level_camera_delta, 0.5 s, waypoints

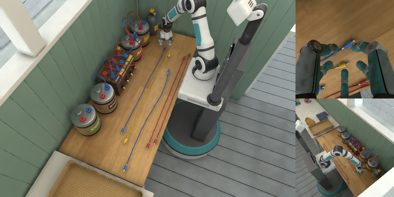R 144 1299 1333, -3 100 7, 94 5 -33, 57, tips 0 -36 147, 35 -11 147, 21 30 147, -22 29 147, -35 -11 147. Base. Camera 1395, 0 86 51, 100 0 0

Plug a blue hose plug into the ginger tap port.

R504575508504502494478t500512500i577474482m493489500r506492500l423474482 B500500500
